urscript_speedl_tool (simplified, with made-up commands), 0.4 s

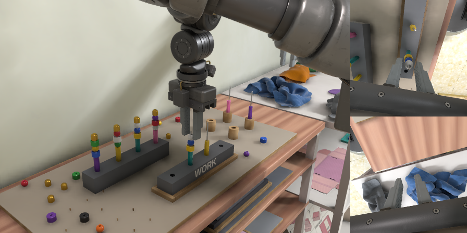R 395 333 1275, 0 100 0, -72 0 69, 25. L 39 379 800, 1 100 0, 69 -1 -73, 26. Base. Camera 521, 0 39 92, 100 0 0

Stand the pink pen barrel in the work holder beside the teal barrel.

right: speedl(in_tool([0.000, 0.000, 0.000, 0.00, 0.00, 0.00]), a=5)
right: rq_move(198)
left: speedl(in_tool([0.125, -0.061, -0.078, 0.02, 0.05, 0.16]), a=5)
left: rq_move(195)
set_base([0.000, 0.000, 0.000])
